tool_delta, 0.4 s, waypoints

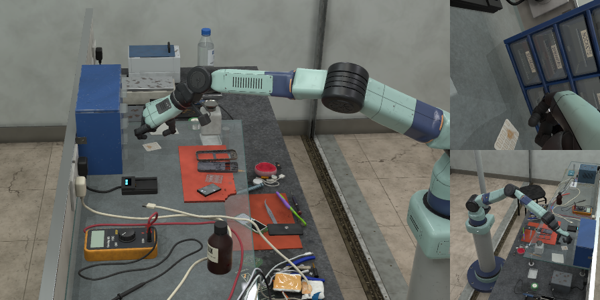R -168 991 1833, -19 89 41, -91 0 -41, 28, tips 16 17 106, 16 77 108, 6 44 75, -10 40 66, -22 39 59. Camera 1022, 1 49 87, 100 -3 0

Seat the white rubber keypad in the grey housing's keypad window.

R504507522499500498499t500500500i500500500m500500500r500500500l500500500
